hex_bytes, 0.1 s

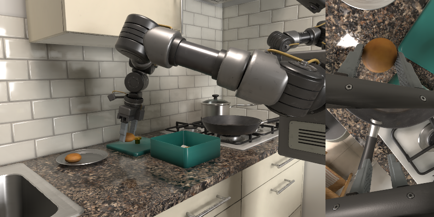R 504 148 1218, 0 100 0, -31 0 95, 28. L -136 229 951, -21 97 10, 41 0 91, 55. Camera 324, 0 13 99, 100 2 0

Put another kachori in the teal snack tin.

800800800800800800BE570087B78C80080080082E
